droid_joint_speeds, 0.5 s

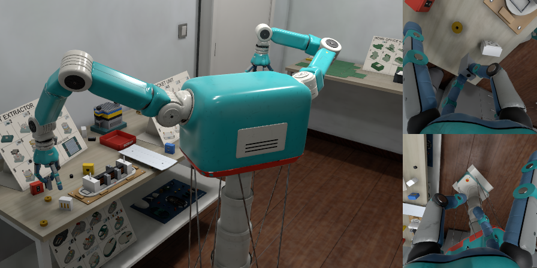R joints 86 77 -55 122 113 -101 -112, 353 -273 359, 0 0 -100, -100 0 0, 19, tips 0 -16 123, 93 0 111, 0 16 123, -96 0 108. L joints 8 123 -63 103 -52 37 -95, 196 662 126, 1 0 -100, 35 -94 0, 7, tips 0 8 122, 85 0 118, 0 -13 122, -84 0 117. Torso joints 492. Base. Camera -1192 727 912, 82 -39 -41, -41 -91 4

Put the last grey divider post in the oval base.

[0.00, 0.00, 0.00, 0.00, 0.00, 0.00, 0.00, 0.85, 0.000, 0.000, 0.000, 0.000, 0.000, 0.000, 0.000, 0.000, 0.000, 0.000, 0.000, 0.000, -0.20, -0.03, 0.88, 0.54, -0.65, 0.31, 1.45, 1.00, 0.000, 0.000, 0.000, -0.013, 0.000, 0.006, 0.000, 0.000, 0.000, 0.011, 0.000, 0.007, 0.000, 0.000, 0.000, 0.000]
